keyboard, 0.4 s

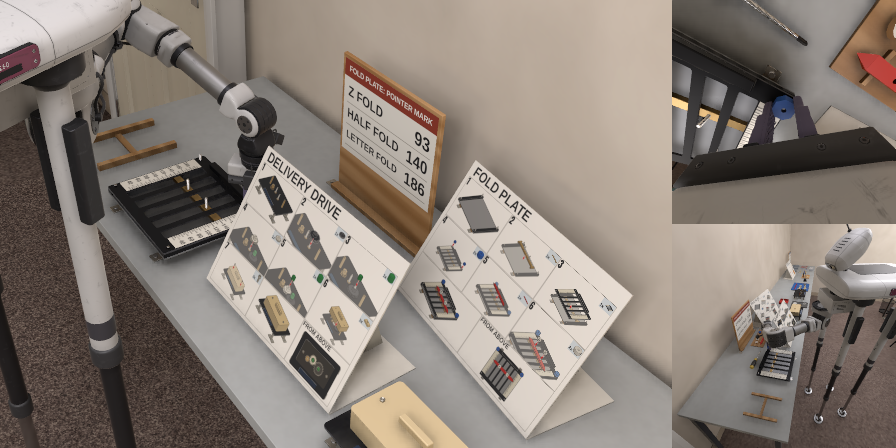R -129 1075 1468, 0 100 0, 98 0 -22, 27. Base. Camera 1909, 2 60 80, 100 -3 0

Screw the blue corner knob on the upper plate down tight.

> w1 i1 e48 x27
